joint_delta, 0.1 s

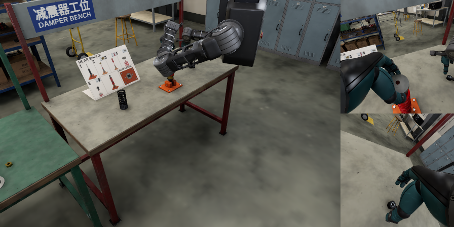R joints 4 43 -5 97 8 -87 68, 484 -526 973, -8 -3 -100, 47 -88 -1, 77, tips 15 1 124, 24 92 125, 7 93 125, -10 40 66. L joints 60 4 -71 92 36 -66 67, 491 -214 1145, -12 -38 -92, -93 36 -3, 49, tips 15 -14 124, 24 -77 126, 6 -78 125, -10 -43 55. Torso joints 520. Base. Camera -116 1250 1748, 31 -74 -60, -93 -37 -3

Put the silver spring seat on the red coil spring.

R500500500500500500500501t500500500i500500500m500500500r500500499 L495497496492494507500485t501488499i499506499m500506499r500500500 B500500500
